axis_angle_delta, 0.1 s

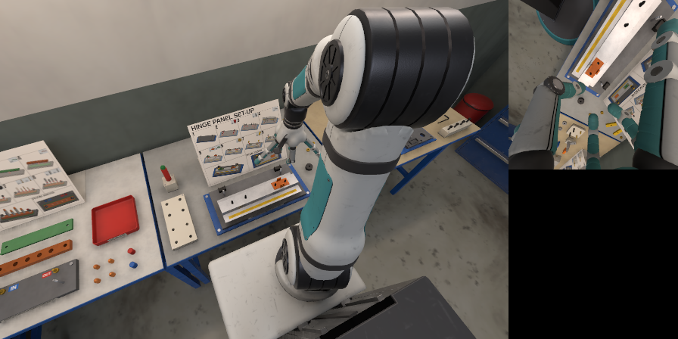R 425 -153 285, 0 0 -100, 95 -30 0, 49, tips 0 -33 147, 113 -37 129, 20 27 146, -19 26 146, -113 -37 129. Base. Head -23 55. Camera 7 158 918, 52 -23 -82, -40 -92 0

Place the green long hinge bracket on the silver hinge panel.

position: -0.2 0.1 0.0; gripper: 5.0; thumb: 0.0 0.0 0.0; index: 0.0 0.0 0.0; middle: -0.1 0.1 0.0; ring: 0.0 0.0 0.0; little: 0.0 0.1 0.0
base: 0.4 -0.1 0.0
